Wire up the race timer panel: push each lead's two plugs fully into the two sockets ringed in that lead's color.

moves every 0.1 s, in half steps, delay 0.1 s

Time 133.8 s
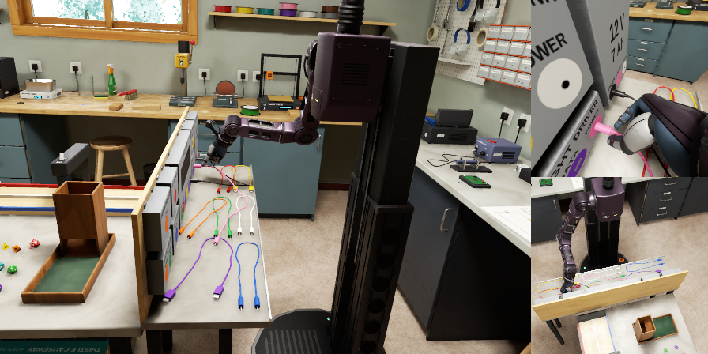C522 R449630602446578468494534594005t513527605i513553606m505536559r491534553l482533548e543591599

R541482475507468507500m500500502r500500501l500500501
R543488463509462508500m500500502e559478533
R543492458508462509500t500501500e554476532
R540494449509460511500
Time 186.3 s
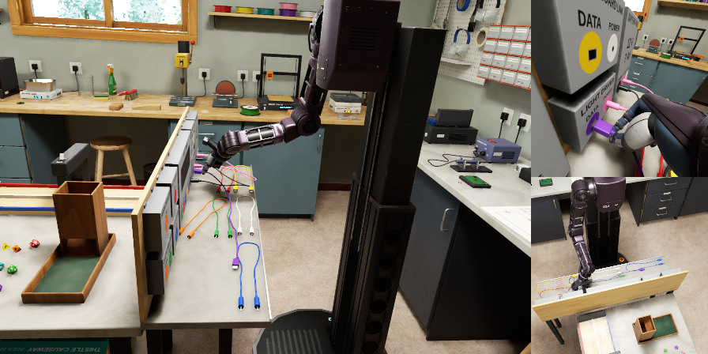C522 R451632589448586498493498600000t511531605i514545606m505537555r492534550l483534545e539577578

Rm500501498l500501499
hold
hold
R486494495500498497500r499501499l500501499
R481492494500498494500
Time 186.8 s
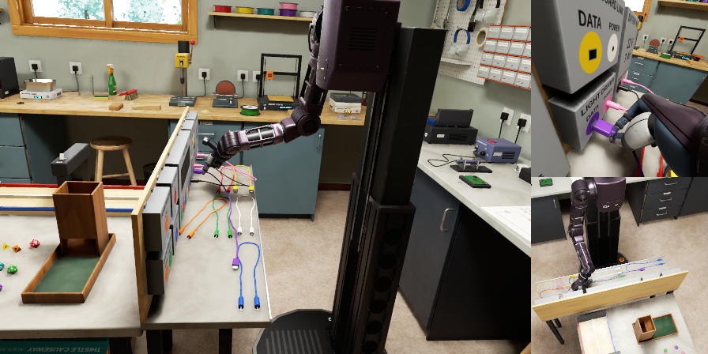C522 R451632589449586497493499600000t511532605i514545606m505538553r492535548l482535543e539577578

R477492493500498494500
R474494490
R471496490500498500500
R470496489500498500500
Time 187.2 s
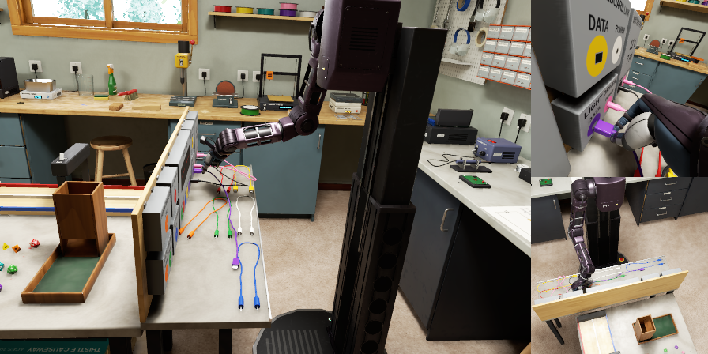C522 R450632589452588497492499600000t510532604i514546606m505538553r491535547l482536542e537577578

hold
R477498490
hold
R478498491
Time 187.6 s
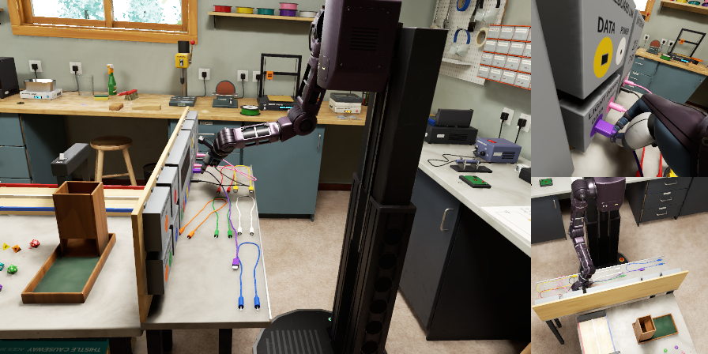C522 R449632589453588498492498600000t510532604i513546606m505538553r491535547l482536542e535577577

R484498494
R493498496e503500511
R496498499
R497498497
hold
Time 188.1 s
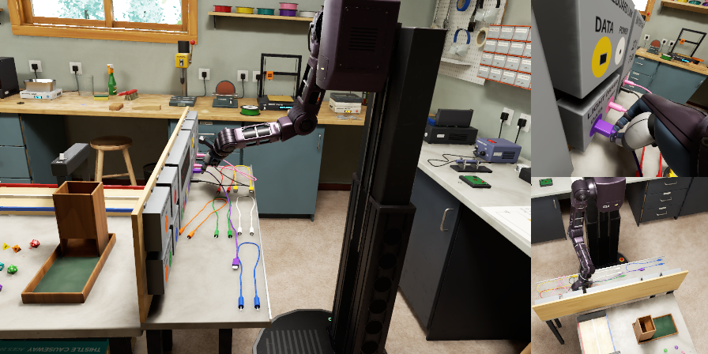C522 R450632589453588497492499600000t511532604i514546606m505538553r491535547l482536542e536577579

hold
R494496498
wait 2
R500498497t503516494r500501500
R503498497t502510496i501488495m500500502r500500501l501499502
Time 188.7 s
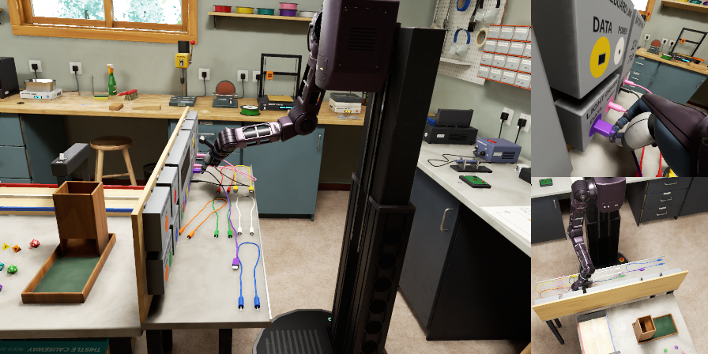C522 R450631589453588497492499600000t511532605i514545606m505538553r491535547l482536542e537577579

R504494498t501498499i499502499m500500505r500499505
R505488497t501490500i499511499m500499509l501497505
R512474495500498500500t501489500i499513499r500499506l501498506
R522462490500492500500l500499504
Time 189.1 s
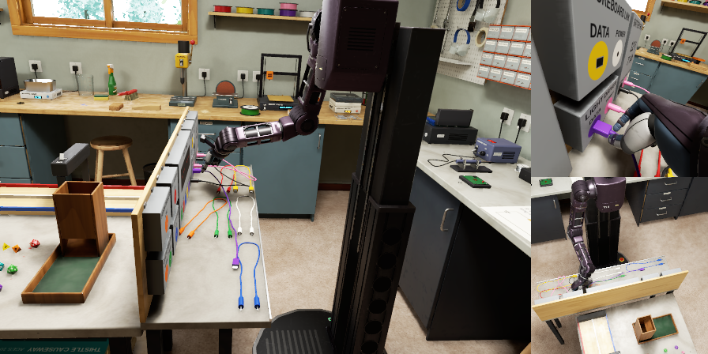C522 R450630589452588497491499600005t512527604i513550605m505537559r491534551l482533546e538577579

R533468481499478501500t500496500i499505500m500500502r500499503l500500502
R539482471499466501500l500500501
R543490463499460501500r500500501
R543492461497460503500e551484548
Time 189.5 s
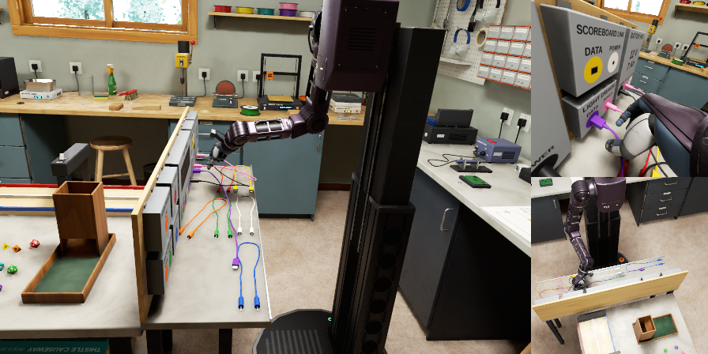C522 R457625584453588488475499597015t512520604i512558605m505537562r491533555l482533550e547576584

R544494451496460502500
R542494438497460500500
R538496418499462501500
R532500400499464501500e520498496
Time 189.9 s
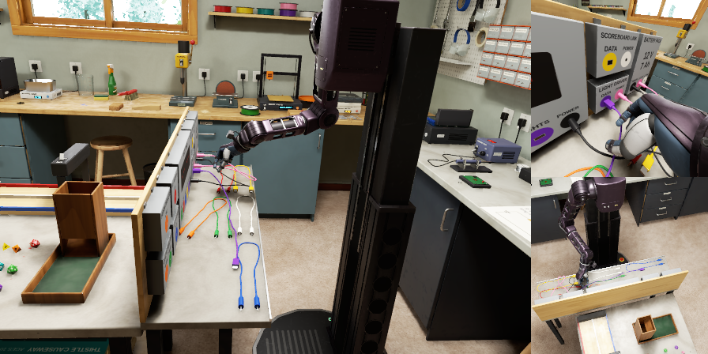C522 R466623574457587475450501586015t512520604i512558605m505537562r491534556l482533550e557573591

R530502388496466502500e512504484
R530502385497466500500e507508477
R529504386499468501500e505510470
R530502385499468501500e502510467
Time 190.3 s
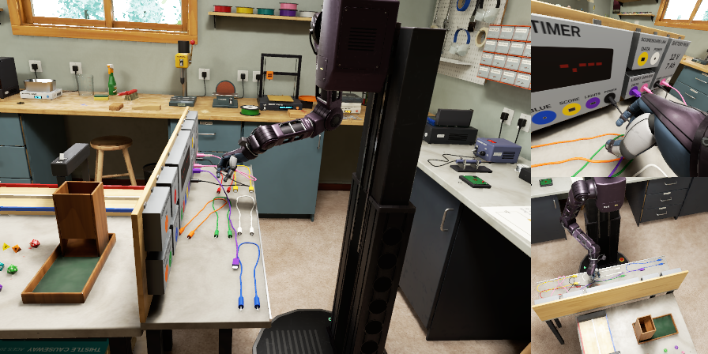C522 R472624552464586464431501572015t512520604i512558605m505537562r491534556l482533550e560574589

R529502384497470503500e498510466
R529502384497468500500
R527504385497468500500
R529504384497468500500
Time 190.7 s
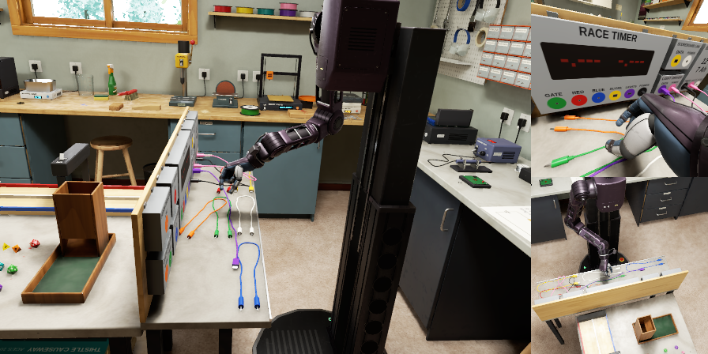C522 R478624528471585456417501556015t512520604i512558605m505537562r491534556l482533550e560576581

R529502386499470501500e488510457
R529502386499468501500e482508457
R527502385499468501500e479508455
R526504387497468500500e477506450
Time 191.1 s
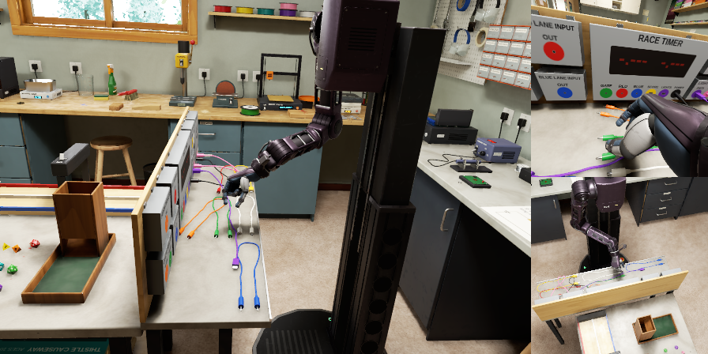C522 R484625505481584450407500537015t512520604i512558605m505537562r491534556l482533550e557578572

R524514395497470500500e475504453
R520528408497472500500e472502456
R513542428499476501500e472502462
R505550449499482501500e473500468
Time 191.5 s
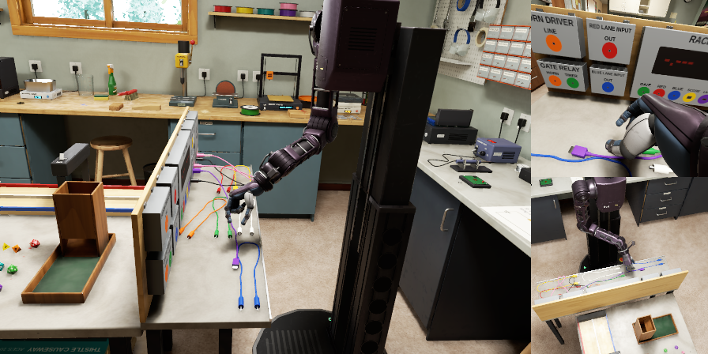C522 R489628485491584446402500517015t512520604i512558605m505536562r491534556l482533550e552579562

R503556463499484499500
R501556469499486499500
R500546476500488500500
R499532483500492500500e478498483
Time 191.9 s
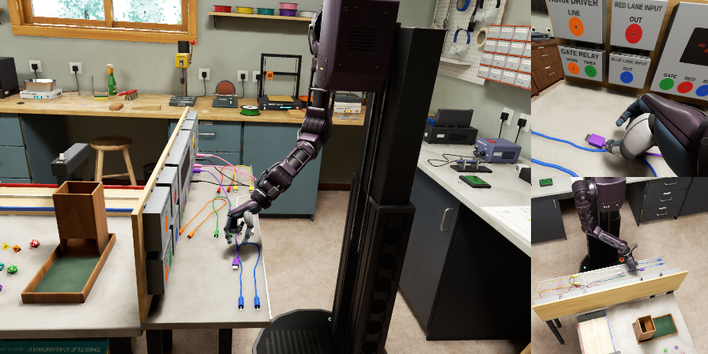C522 R490639478496583445400500507015t512520604i512558605m505537562r491534556l482533550e547579556

R499516492e479498497
R500508497500498500500e485498502
Re492500503
R500502500
